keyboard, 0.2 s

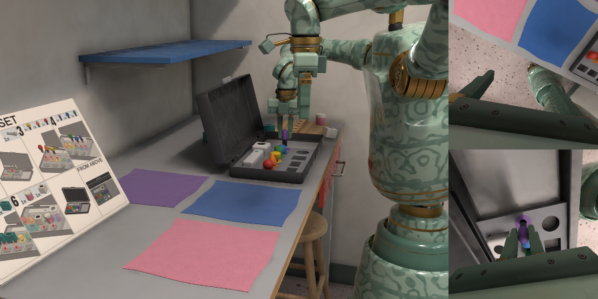R 197 393 1563, 0 100 0, 95 0 -31, 20. L 170 202 1044, 0 100 0, 11 0 99, 110. Base. Camera 469, 0 27 96, 100 1 0

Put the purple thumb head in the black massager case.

R> f1 x2
